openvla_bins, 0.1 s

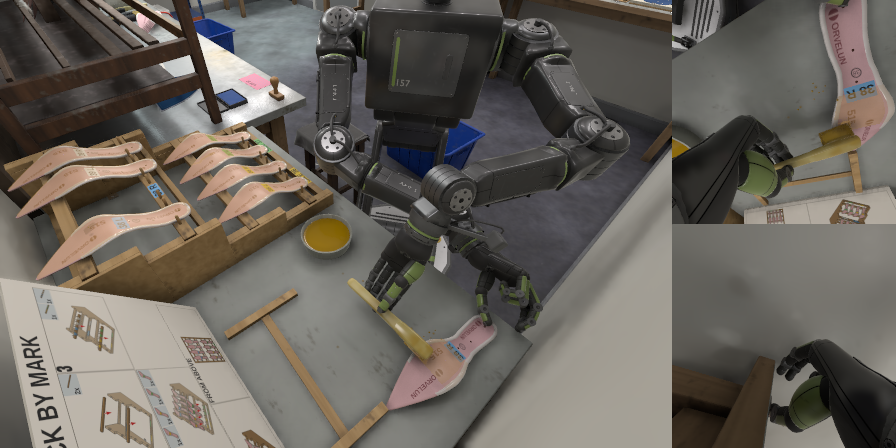R 306 178 603, -20 91 -37, 96 10 -28, 39, tips 14 20 125, 24 74 125, 6 74 125, -10 40 66, -22 39 59. L 82 143 564, -58 78 -22, -9 -33 -94, 3, tips 14 -40 122, 19 -57 125, 4 -61 125, -12 -63 120, -27 -65 108. Base. Camera 1387, -1 -67 -75

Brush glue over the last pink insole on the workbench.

128 128 128 128 128 128 113 128 128 128 128 128 128 128 128 128 128 128 128 128 128 128 131 131 125 128 127 128 0 128 128 128 128 128 128 128 128 128 128 128 128 128 128 128 128 128 128
